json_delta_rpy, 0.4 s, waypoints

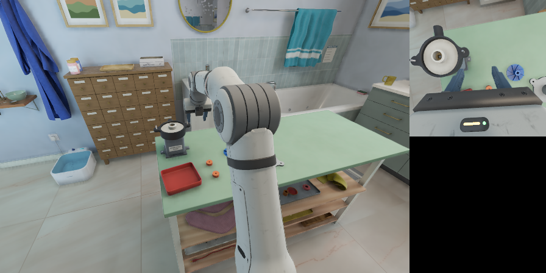R 732 15 1032, 43 -1 -90, 0 -100 0, 63. Camera 10 131 1419, 81 -18 -55, -21 -98 0

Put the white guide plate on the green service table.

{"arm": {"position": {"x": 44.7, "y": 105.8, "z": -1.0}, "rotation": {"roll": 0.6, "pitch": 0.0, "yaw": 8.7}}}
